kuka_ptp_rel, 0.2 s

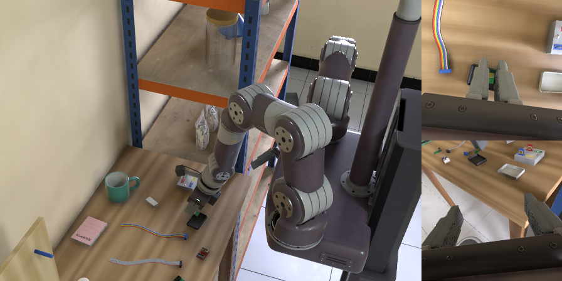R joints 89 79 21 121 -111 -45 139, 209 -195 850, 65 67 -36, 72 -69 1, 94. L joints -37 12 80 75 61 -13 148, 376 8 846, 38 -4 -92, -9 -100 0, 15. Torso joints 767. Camera 19 1030 2032, 22 -73 -65, -95 -31 3

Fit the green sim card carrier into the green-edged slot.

R: PTP_REL {A1 -0.12, A2 0.03, A3 -0.08, A4 -0.07, A5 -0.03, A6 -0.11, A7 0.19}
L: PTP_REL {A1 -5.92, A2 3.31, A3 -7.01, A4 2.55, A5 7.19, A6 -3.58, A7 -1.34}
L: GRIP(11.8)
